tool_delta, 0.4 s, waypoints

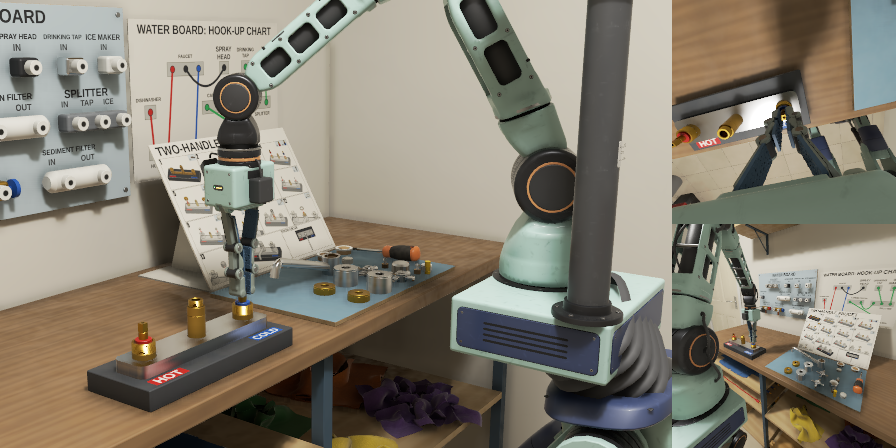R -140 363 1244, 0 100 0, 56 0 83, 8. Base. Camera 467, 0 21 98, 100 -1 0

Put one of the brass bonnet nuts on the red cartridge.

R499501500500500500513 B500500500
